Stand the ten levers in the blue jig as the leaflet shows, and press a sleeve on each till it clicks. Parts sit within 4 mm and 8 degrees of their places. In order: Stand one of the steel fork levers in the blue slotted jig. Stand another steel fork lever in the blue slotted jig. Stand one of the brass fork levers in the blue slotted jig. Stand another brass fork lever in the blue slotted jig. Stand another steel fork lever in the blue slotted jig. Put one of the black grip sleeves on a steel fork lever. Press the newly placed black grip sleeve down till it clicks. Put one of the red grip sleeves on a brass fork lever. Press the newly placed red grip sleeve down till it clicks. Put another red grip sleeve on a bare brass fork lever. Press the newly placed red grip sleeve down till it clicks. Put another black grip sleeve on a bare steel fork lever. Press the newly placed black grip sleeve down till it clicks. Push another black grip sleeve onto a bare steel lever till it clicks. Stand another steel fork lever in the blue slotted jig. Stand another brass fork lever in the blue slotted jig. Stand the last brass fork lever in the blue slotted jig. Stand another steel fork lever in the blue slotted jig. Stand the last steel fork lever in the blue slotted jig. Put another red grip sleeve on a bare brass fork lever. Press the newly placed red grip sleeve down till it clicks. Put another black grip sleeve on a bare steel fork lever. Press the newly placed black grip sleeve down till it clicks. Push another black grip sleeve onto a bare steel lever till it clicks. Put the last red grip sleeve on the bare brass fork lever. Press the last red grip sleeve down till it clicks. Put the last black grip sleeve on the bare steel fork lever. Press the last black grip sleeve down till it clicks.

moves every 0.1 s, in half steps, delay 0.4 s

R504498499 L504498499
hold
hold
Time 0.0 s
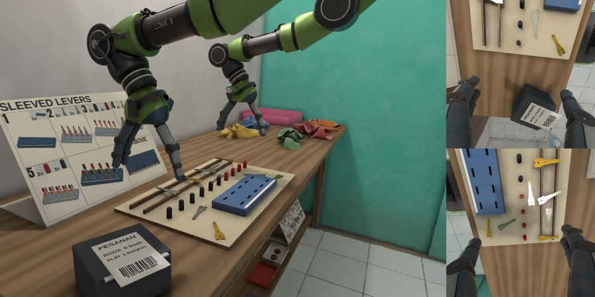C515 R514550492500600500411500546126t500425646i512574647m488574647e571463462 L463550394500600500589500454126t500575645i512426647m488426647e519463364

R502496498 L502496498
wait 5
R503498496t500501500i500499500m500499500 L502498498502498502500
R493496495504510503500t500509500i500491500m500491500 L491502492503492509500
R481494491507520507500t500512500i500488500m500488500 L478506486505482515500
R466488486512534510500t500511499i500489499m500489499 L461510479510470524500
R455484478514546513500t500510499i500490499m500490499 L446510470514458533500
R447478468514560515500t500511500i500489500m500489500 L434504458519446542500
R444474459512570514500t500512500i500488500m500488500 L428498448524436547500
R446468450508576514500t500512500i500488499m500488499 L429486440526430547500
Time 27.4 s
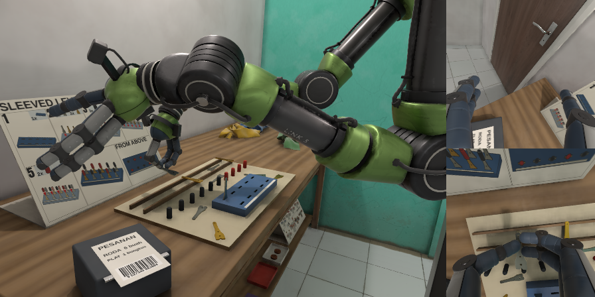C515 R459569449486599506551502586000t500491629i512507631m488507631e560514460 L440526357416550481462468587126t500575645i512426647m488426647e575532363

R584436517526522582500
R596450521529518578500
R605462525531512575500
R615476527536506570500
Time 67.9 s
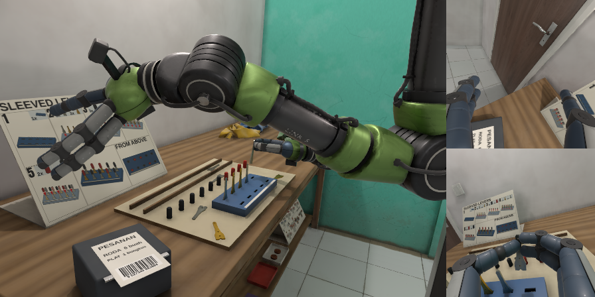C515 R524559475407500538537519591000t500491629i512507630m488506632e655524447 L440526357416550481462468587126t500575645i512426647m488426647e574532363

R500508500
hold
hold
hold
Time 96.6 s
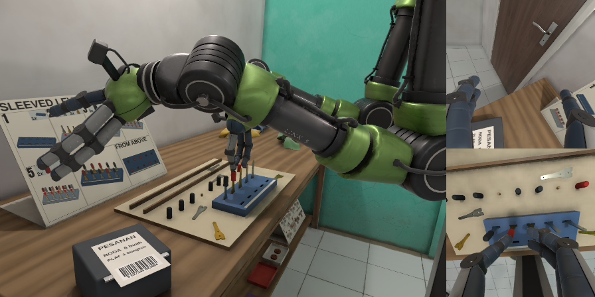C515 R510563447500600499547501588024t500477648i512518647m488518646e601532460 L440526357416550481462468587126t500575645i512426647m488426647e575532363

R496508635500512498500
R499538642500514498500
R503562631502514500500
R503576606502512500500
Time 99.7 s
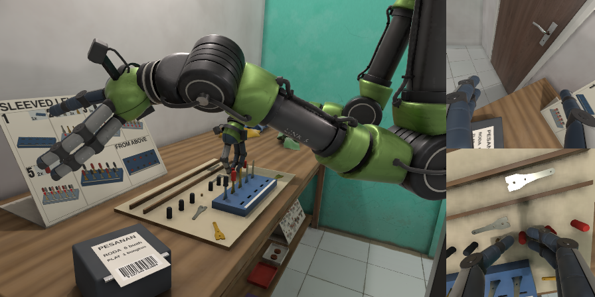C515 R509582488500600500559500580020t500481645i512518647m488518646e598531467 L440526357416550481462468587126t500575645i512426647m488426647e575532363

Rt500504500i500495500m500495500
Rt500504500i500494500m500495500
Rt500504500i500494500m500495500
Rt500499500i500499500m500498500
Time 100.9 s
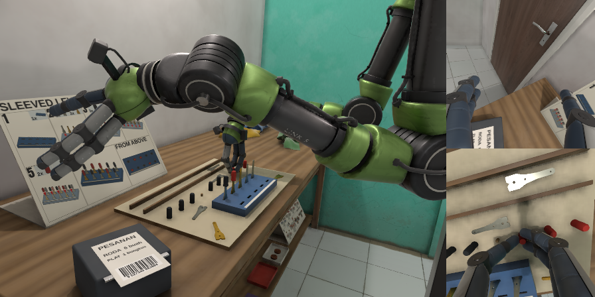C515 R509582488500600500559500580001t500490645i512507647m488510647e598531467 L440526357416550481462468587126t500575645i512426647m488426647e575532363

R505402448
R508386420
R511386396t500504498i500498499
R516392379m500494498
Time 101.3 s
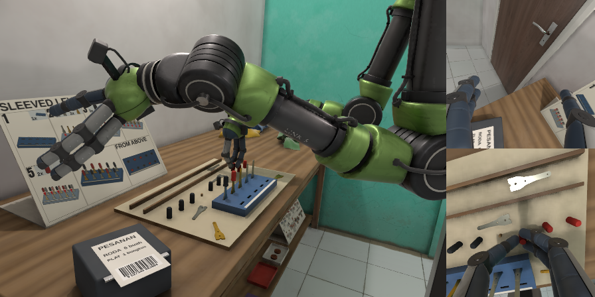C515 R509576487500600500559500580001t500490645i512506646m488509647e598531467 L440526357416550481462468587126t500575645i512426647m488426647e575532363

R520416378
R522448388
R522478413
R517500442
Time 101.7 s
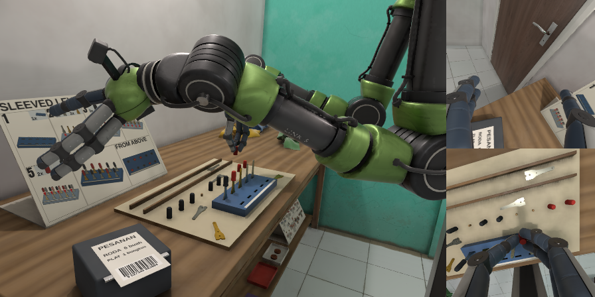C515 R510558474500600500559500580001t500490645i512506646m488509647e598531465 L440526357416550481462468587126t500575645i512426647m488426647e575532363

R510510469t500504499i500499500
R504514487t500503499m500495498
R503514494
R504512499t500503499
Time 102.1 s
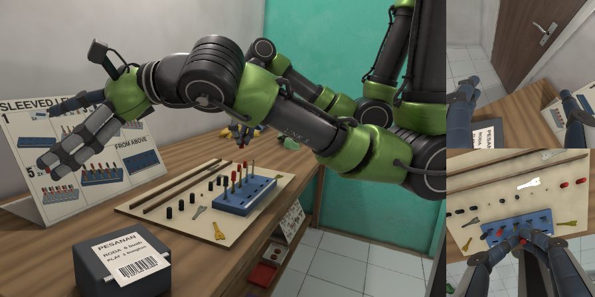C515 R513550456500600501559499580001t500490645i512506646m488509647e600531461 L440526357416550481462468587126t500575645i512426647m488426647e575532363

R504508499
hold
hold
hold
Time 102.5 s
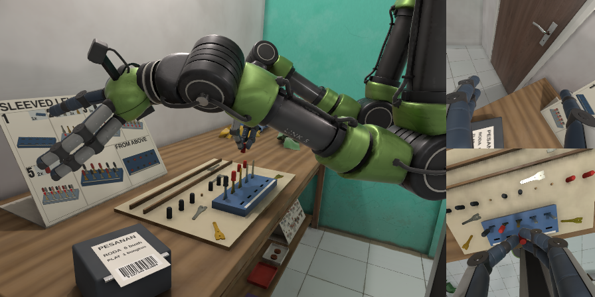C515 R513552454500600500559500580001t500490645i512506647m488509647e602532460 L440526357416550481462468587126t500575645i512426647m488426647e575532363

R499512496
R495526493500500502500
R494538491
R496542491
R497536495
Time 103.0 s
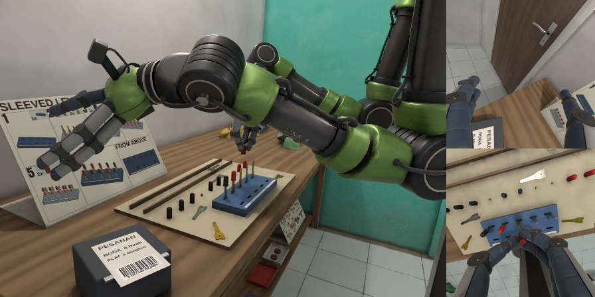C515 R514553453500600500559500580001t500490645i512506647m488509647e602532460 L440526357416550481462468587126t500575645i512426647m488426647e575532363

R500528498
R502520500
R502518500
R502518500
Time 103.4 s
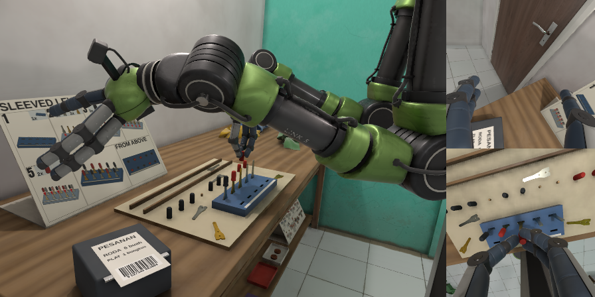C515 R512558452500600500559500580001t500490645i512506647m488509647e604532460 L440526357416550481462468587126t500575645i512426647m488426647e575532363

R502520500
R502522500
R502522500
hold
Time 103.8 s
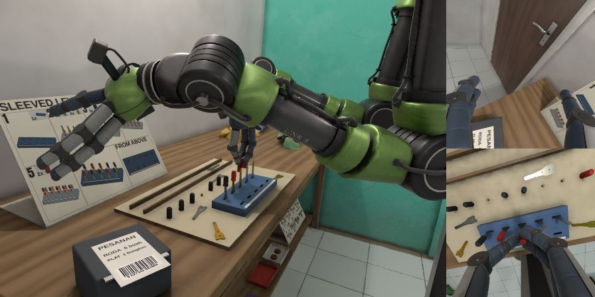C515 R512563452500600500559500580001t500490645i512506647m488509647e605532460 L440526357416550481462468587126t500575645i512426647m488426647e575532363

hold
R502502500
hold
hold
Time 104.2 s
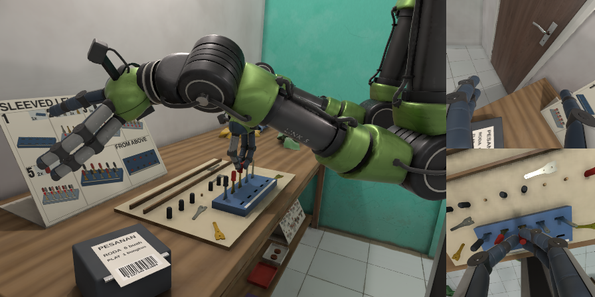C515 R512566452500600500559500580001t500490645i512506647m488509647e606532460 L440526357416550481462468587126t500575645i512426647m488426647e575532363

hold
R502498500t500502500i500500499m500497499
R502496498t500501500i500499500m500500501
R502494498t500499500i500502500m500502500
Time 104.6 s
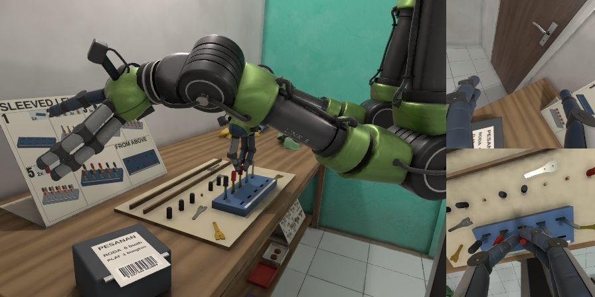C515 R512567452500600500559500580001t500490645i512506647m488509647e606532460 L440526357416550481462468587126t500575645i512426647m488426647e575532363

R502492500t500497499i500503500m500503499
R502492500500498500500t500496499i500505500m500504499
R502490502500494500500t500492500i500511500m500508500
R505484507500488500500t500495501i500512500m500508500
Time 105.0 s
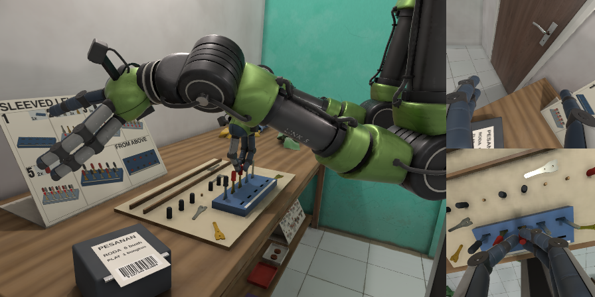C515 R512567452500600500559500580002t500489645i512506646m488510647e606532460 L440526357416550481462468587126t500575645i512426647m488426647e575532363

R510480514500484500500t500497501i500511500m500506500
R515482521500480500500t500499500i500506500m500503500
R518488524500480500500t500499500i500500501m500499500
R516498521i500497500
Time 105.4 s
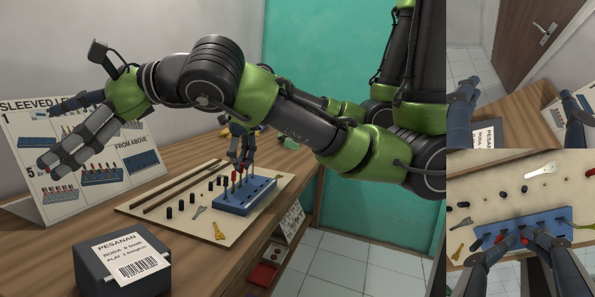C515 R512566452500600500559500581011t500485645i512512646m488515647e606532460 L440526357416550481462468587126t500575645i512426647m488426647e575532363

R512508514i500497500
R507516507
R504520503
R504526501
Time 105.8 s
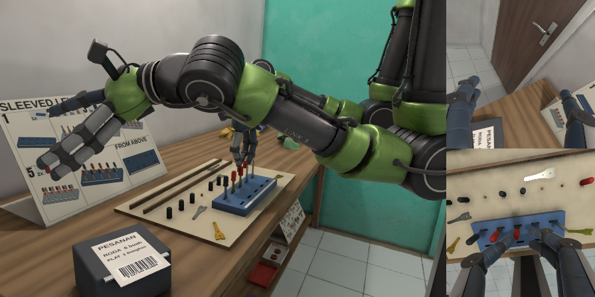C515 R514563455500600500550500587022t500481645i512521646m488520647e605532460 L440526357416550481462468587126t500575645i512426647m488426647e575532363

R504530501
R504530503t500497502
R506528503503500496500t500496503
Rt500494504
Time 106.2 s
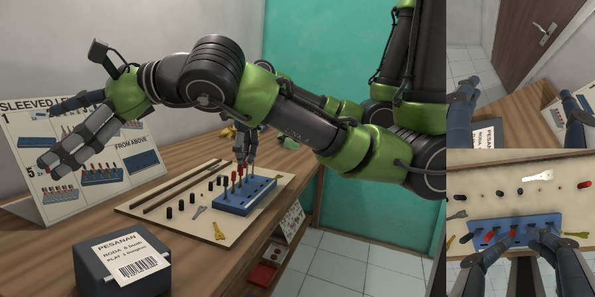C515 R515564456499600499547501588019t500482645i512518647m488518647e606532461 L440526357416550481462468587126t500575645i512426647m488426647e575532363

Rt500493504
Rt500492505
Rt500491505
R506514503t500491505
